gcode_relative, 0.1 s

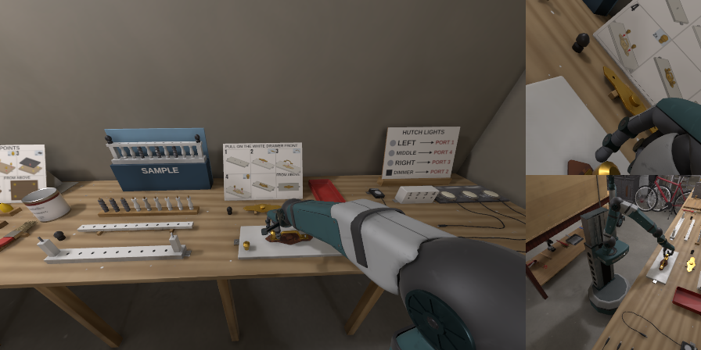R 496 244 905, 0 0 -100, 89 46 0, 11, tips 3 28 125, 27 66 126, 7 44 70. Base. Head 12 31. Camera 28 191 1451, 84 17 -52, 20 -98 0

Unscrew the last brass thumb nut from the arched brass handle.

G91 G1 X0.0 Y0.0 Z0.0 A0.0 B0.0 C0.0 S17.2
M100 (thumb) 3.8 -0.2 0.1
M100 (index) -4.0 0.6 0.1
